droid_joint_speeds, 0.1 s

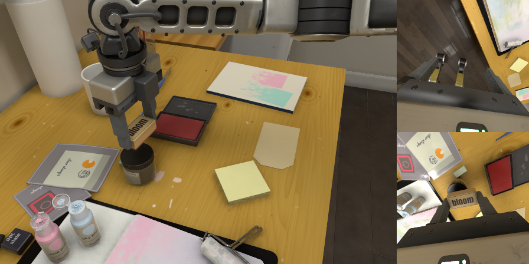R joints 67 54 -47 48 -116 98 -138, 503 -533 102, 0 0 -100, -82 -58 0, 61. L joints 108 2 -91 83 -72 92 -99, 398 -69 237, 0 0 -100, 0 -100 0, 110. Torso joints 334. Camera 587 -96 473, -30 -68 -66, -90 43 -3

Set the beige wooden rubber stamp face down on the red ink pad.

[-0.15, 0.23, 0.11, 0.24, 0.08, 0.05, 0.65, 0.54, 0.00, 0.00, 0.00, 0.00, 0.00, 0.00, 0.00, 0.00, 0.000]
